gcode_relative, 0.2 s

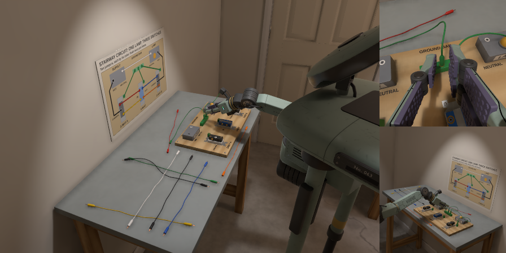R 811 -102 98, 81 23 -54, 27 -96 0, 17. Base. Camera -180 715 823, 69 -48 -54, -58 -81 -2

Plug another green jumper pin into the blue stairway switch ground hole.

G91 G1 X-4.0 Y2.8 Z29.3 A-2.3 B8.8 C-1.3 S16.7
